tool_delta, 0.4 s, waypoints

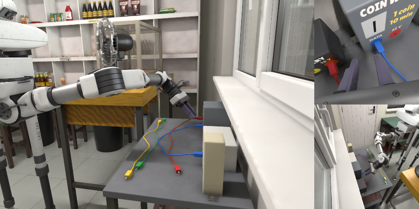R 163 276 918, 60 74 -30, -44 -1 -90, 30. Base. Camera 1095, -1 23 97, 100 3 0

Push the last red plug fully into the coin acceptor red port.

R509667510475499527500 B500500500
